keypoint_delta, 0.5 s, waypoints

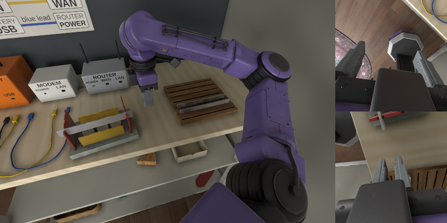R -65 350 389, -1 100 0, -34 0 94, 18. L -529 222 63, 0 100 0, 74 0 67, 94. Base. Head -42 46. Camera 486, 0 72 70, 100 0 0

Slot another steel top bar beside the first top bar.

R683549575501499499504499499 L500500500 B500500500
